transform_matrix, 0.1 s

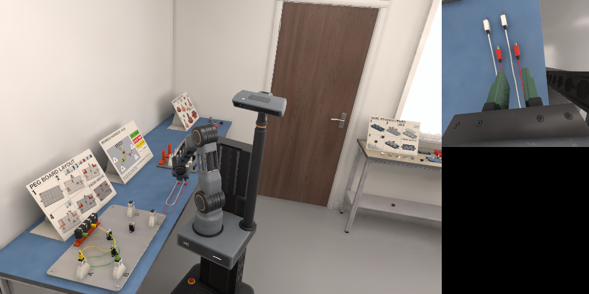R -169 -312 89, -56 -21 -80, -32 95 -2, 24. Base. Camera 1106 553 987, -82 -40 -41, -47 88 7
matrix: -0.764 -0.325 -0.558 -0.169 -0.248 0.946 -0.211 -0.312 0.596 -0.023 -0.803 0.089; gripper: 0.024
base: 0.000 0.000 0.000

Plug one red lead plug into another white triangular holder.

matrix: -0.742 -0.272 -0.613 -0.182 -0.211 0.962 -0.172 -0.317 0.636 0.002 -0.772 0.073
